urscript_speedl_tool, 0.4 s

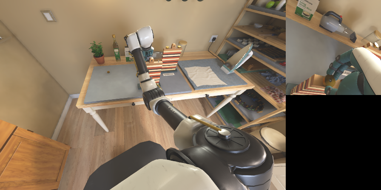R 17 374 621, -1 100 0, 18 0 98, 18, tips 14 29 124, 24 63 125, 7 61 125, -9 40 59, -21 40 53. Base. Head -29 49. Camera 666, 1 78 63, 100 -2 0

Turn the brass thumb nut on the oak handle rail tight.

speedl(in_tool([0.002, 0.000, -0.001, -0.01, 0.01, 0.46]), a=5)
rq_move(245)
set_thumb([-0.007, -0.020, 0.006])
set_index([0.003, 0.012, 0.004])
set_middle([0.001, 0.008, 0.004])
set_ring([0.000, 0.002, 0.000])
set_little([0.000, 0.000, 0.000])
set_base([0.000, 0.000, 0.000])
set_head([0.00, 0.00])
